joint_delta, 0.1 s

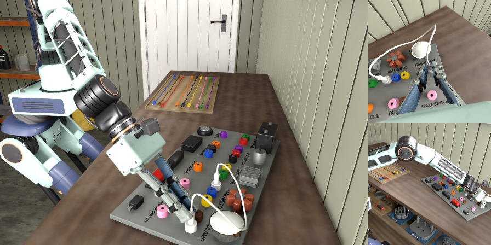R joints 60 57 9 67 42 25 -71, 574 -587 62, 65 -25 -72, -35 -94 2, 15. Torso joints 267. Base. Camera 613 -1035 446, -8 91 -40, 100 9 0

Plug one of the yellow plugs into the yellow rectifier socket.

R508494507508503503496510 B500500500
